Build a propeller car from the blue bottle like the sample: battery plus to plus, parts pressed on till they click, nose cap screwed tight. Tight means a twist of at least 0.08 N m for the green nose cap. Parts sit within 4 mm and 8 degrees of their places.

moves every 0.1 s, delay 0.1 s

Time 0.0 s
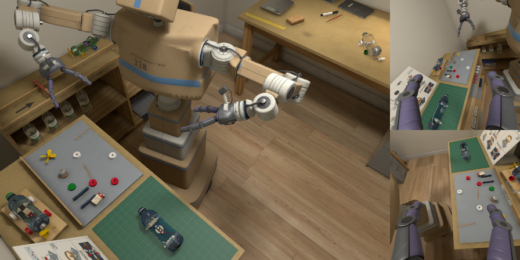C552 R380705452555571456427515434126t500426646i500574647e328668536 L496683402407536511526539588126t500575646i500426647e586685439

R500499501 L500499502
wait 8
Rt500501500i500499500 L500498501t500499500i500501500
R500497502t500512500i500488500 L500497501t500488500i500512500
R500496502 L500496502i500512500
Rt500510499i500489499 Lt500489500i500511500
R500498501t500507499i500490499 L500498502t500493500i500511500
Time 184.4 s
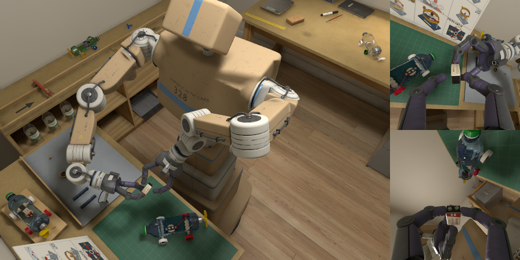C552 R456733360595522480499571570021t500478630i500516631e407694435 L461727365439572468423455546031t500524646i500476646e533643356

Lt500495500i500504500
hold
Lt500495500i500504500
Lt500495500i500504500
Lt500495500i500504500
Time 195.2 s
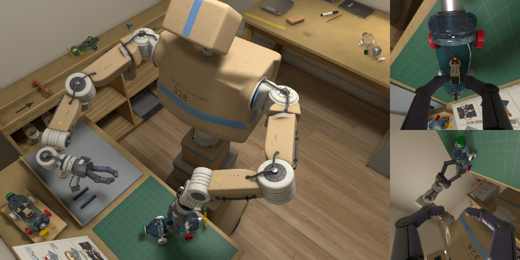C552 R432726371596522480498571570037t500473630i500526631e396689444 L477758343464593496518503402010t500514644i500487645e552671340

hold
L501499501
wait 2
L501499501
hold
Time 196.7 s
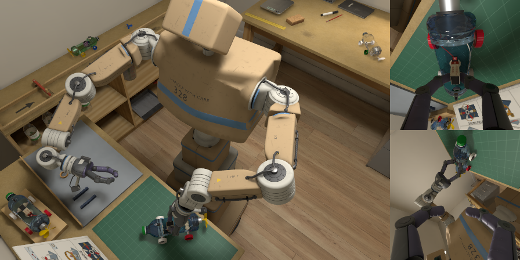C552 R432726371596522480498571570037t500473630i500526631e396689444 L477758343465594497515503401010t500514644i500487645e552671340

hold
L501499500499501500500
L502499500499502500500
L502499500500503501500
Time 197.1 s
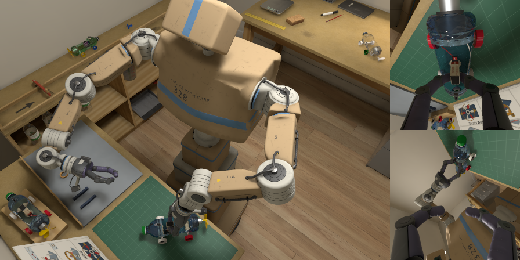C552 R432726371596522480498571570037t500473630i500526631e396689444 L477758343465594497514503401010t500514644i500487645e552671340

hold
L501499500500502500500
hold
hold
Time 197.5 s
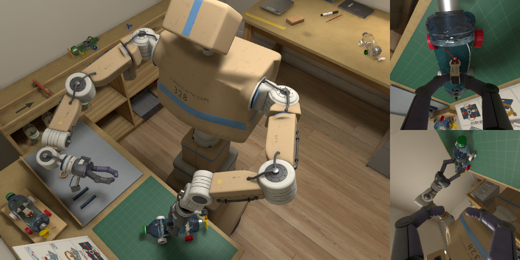C552 R432726371596522480498571570037t500473630i500526631e396689444 L477758342464593499511503401010t500514644i500487645e553671340

hold
Lt500474487i500537477
Lt500491496i500514494
Lt500501500i500499500
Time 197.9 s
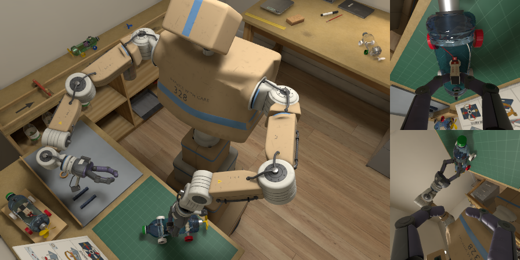C552 R432726371596522480498571570037t500473630i500526631e396689444 L477758342465594499511503401010t500514645i500487645e553671340

Lt500503500i500497500
Lt500503500i500497500
hold
hold
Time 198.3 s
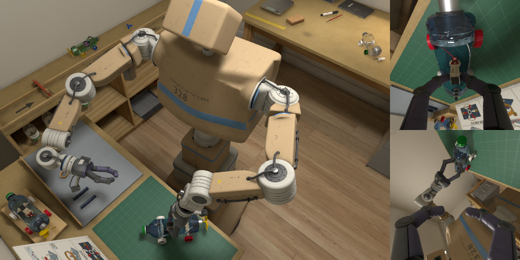C552 R432726371596522480498571570037t500473630i500526631e396689444 L477758342465594499511503401017t500518645i500484646e553671340

Lt500499500
hold
hold
hold
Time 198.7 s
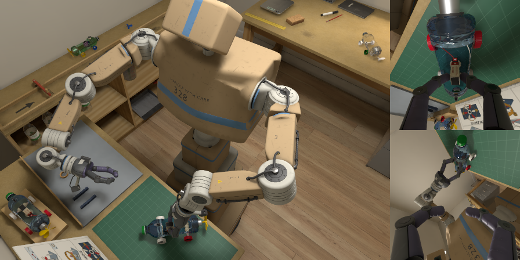C552 R432726371596522480498571570037t500473630i500526631e396689444 L477758342465593499511503401017t500517645i500484646e553671340

L502494501
L504488502e503490500
L507479502
L509471502
L510458502t500501500i500498500
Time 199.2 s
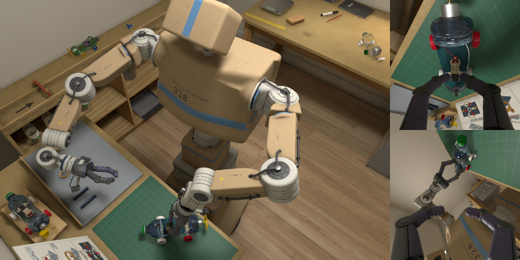C552 R432726371596522480498571570037t500473630i500526631e396689444 L479754342464593498511502401017t500517645i500483646e554667340

L511451502t500502501i500497501
L510454501t500503501
L508464501i500498501
L504479501
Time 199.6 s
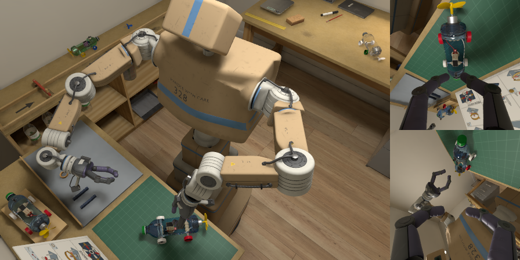C552 R432726371596522480498571570037t500473630i500526631e396689444 L482736343464593498511502401021t500519646i500481646e560657341

Lt500501500i500499500
hold
L501499501
hold
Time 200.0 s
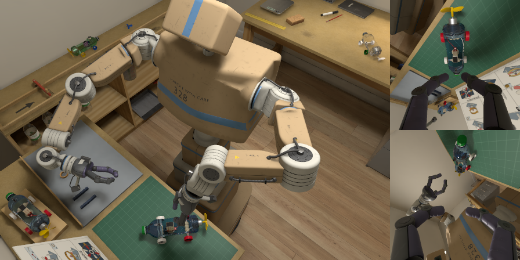C552 R432726371596522480498571570037t500473630i500526631e396689444 L483731343464593499511502401024t500520646i500480647e561655342

hold
hold
hold
hold
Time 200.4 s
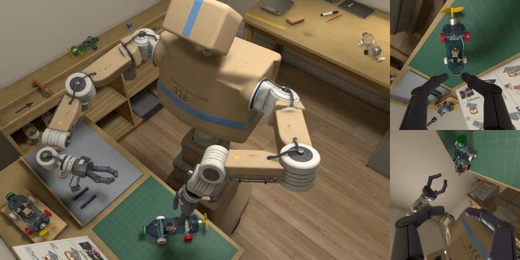C552 R432726371596522480498571570037t500473630i500526631e396689444 L483731343465593499511502401024t500521646i500480647e562655342

hold
hold
hold
hold
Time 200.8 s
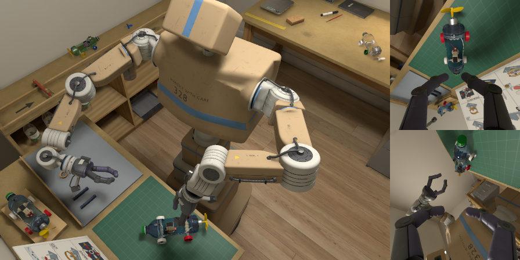C552 R432726371596522480498571570037t500473630i500526631e396689444 L483731343465593499511502401024t500521646i500480647e562655342

done
